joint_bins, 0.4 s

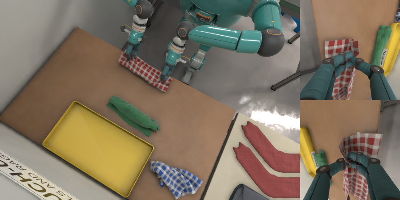R joints 113 79 -71 123 68 -78 -106, 570 -198 856, 53 0 -85, -85 0 -53, 0, tips 0 -6 142, 12 3 144, -12 2 144. L joints 141 44 -96 104 -105 74 95, 578 -5 862, 54 1 -84, 84 0 54, 0, tips 0 8 144, 12 0 145, -12 1 144. Torso joints 311. Base. Camera 971 83 1669, -31 -10 -95, -50 87 7

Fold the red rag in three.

119 133 125 150 110 130 147 0 128 128 128 128 128 128 128 128 128 124 126 122 150 110 131 156 0 128 128 128 128 128 128 128 128 128 128 128 128 128
